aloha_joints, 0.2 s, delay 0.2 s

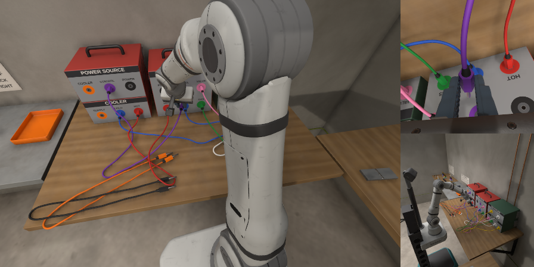R joints -11 13 113 -30 31 55, 603 52 157, 46 -17 -87, 35 94 1, 18. Torso joints 442. Base. Head -15 47. Camera 1 129 624, 66 -17 -73, -25 -97 0
[-0.201, 0.235, 1.978, -0.522, 0.539, 0.958, 0.16, 0.442, 0.000, 0.000, 0.000, -0.256, 0.815]

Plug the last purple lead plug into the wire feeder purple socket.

[-0.072, 0.318, 1.839, -0.157, 0.481, 0.277, 0.00, 0.442, 0.000, 0.000, 0.000, -0.255, 0.815]
